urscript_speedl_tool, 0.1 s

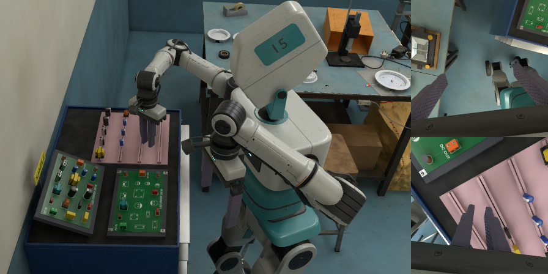R -130 1148 1303, 0 100 -1, -82 1 57, 20. L 88 880 792, 0 100 0, -40 0 92, 128. Base. Camera 1202, 4 65 76, 100 -7 0

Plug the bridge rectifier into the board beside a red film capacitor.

speedl(in_tool([-0.159, 0.143, 0.005, -0.02, -0.03, -1.54]), a=5) # right
rq_move(215) # right
speedl(in_tool([0.000, 0.000, 0.000, 0.00, 0.00, 0.00]), a=5) # left
rq_move(0) # left
set_base([0.000, 0.000, 0.00])
